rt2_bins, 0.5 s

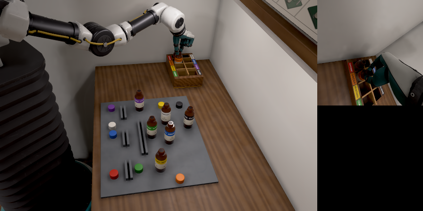R 699 -257 120, 0 1 -100, 99 14 0, 7, tips 15 30 124, 16 60 126, 7 45 63, -10 43 56, -22 41 51. Base. Camera -144 -911 735, 55 50 -67, 70 -72 3

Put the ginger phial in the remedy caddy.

0 128 128 120 128 128 128 255 128 128 128 128 128 128 128 128 128 128 128 128 128 128 128 128 128 128
